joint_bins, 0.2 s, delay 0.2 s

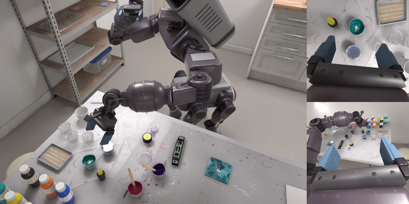R joints 113 32 -15 141 -125 80 39, 544 52 1163, 33 94 -7, 94 -34 -3, 94. L joints -32 108 75 90 73 -60 -126, 773 606 916, 50 31 -81, 54 -84 1, 94. Torso joints 28. Camera 661 1196 1645, -15 -70 -70, -98 21 0

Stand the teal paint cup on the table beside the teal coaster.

128 128 128 128 128 128 128 255 126 131 124 124 130 134 127 255 128
